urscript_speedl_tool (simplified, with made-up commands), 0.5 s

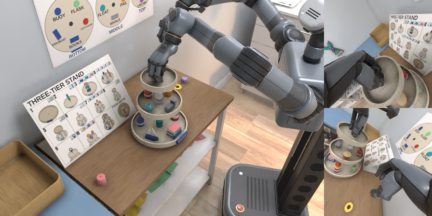R 39 667 1166, 0 100 0, -88 0 -47, 42, tips 17 18 124, 26 76 125, 6 76 125, -13 40 67. L -15 677 921, 1 100 0, 68 0 74, 23, tips 18 -27 123, 25 -65 124, 6 -69 125, -14 -63 121. Base. Camera 970, 0 68 74, 100 0 0

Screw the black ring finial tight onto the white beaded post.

right: speedl(in_tool([0.000, 0.000, 0.000, 0.00, 0.00, 0.00]), a=5)
right: rq_move(144)
right: set_thumb([0.000, 0.000, 0.000])
right: set_index([0.000, 0.000, 0.000])
right: set_middle([0.000, 0.000, 0.000])
right: set_ring([0.000, 0.000, 0.000])
left: speedl(in_tool([-0.001, 0.004, 0.001, 0.00, 0.01, 2.20]), a=5)
left: rq_move(238)
left: set_thumb([0.001, -0.016, -0.007])
left: set_index([-0.001, 0.008, -0.004])
left: set_middle([0.000, 0.008, -0.004])
left: set_ring([0.000, 0.000, 0.000])
set_base([0.000, 0.000, 0.000])
